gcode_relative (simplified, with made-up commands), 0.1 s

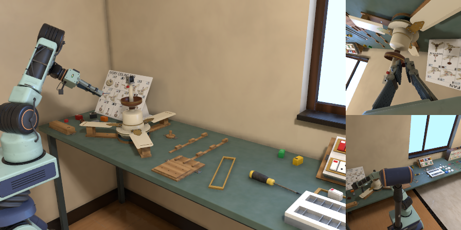R 562 273 255, 68 -50 -54, 25 85 -47, 11. Base. Camera -428 -1174 689, 69 65 -31, 68 -74 -3

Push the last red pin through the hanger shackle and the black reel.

G91 G1 X2.2 Y-23.1 Z12.4 A-6.0 B0.2 C3.9 S7.7
